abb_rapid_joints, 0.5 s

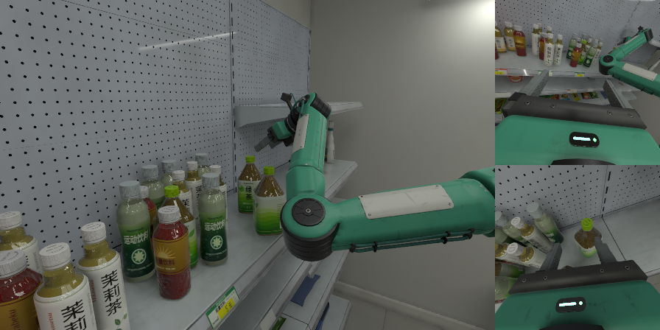R joints 78 14 62 110 139 91 -50, 411 -781 262, 46 -67 -58, -82 -57 0, 66. L joints 39 18 -15 132 -111 72 5, 502 37 269, 39 -91 -14, -91 -40 11, 110. Torso joints 870. Camera 667 63 415, -22 -95 -24, -97 23 -1
T_ROB_R: MoveAbsJ [77.9,13.6,61.9,110.0,139.1,91.3,-49.6], vmax, fine, tool0;
T_ROB_R: g_MoveTo 66.0;
T_ROB_L: MoveAbsJ [38.8,18.1,-14.6,132.2,-111.1,72.4,4.7], vmax, fine, tool0;
T_ROB_L: g_MoveTo 110.0;
Set_torso [869.6];

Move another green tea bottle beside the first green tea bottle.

T_ROB_R: MoveAbsJ [79.7,3.6,58.7,124.3,132.9,97.3,-55.7], vmax, fine, tool0;
T_ROB_L: MoveAbsJ [39.1,18.0,-14.7,132.1,-111.3,72.4,4.9], vmax, fine, tool0;
Set_torso [868.6];
